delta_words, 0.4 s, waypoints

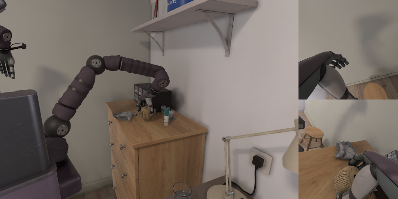R -22 354 981, 0 100 0, -76 0 64, 64, tips 16 2 140, 21 80 141, 4 83 140, -13 78 136, -27 78 121. L -804 119 980, 0 100 0, 64 0 -77, 114, tips 15 24 137, 21 -109 141, 4 -109 141, -13 -110 136, -28 -111 118. Camera 410, 0 26 97, 100 0 0

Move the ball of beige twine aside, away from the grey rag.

R left 12 up 13 near 117 cw 28 close 15t499516499i499491499m500493499r500497499l500500500 L right 0 tipaway 0
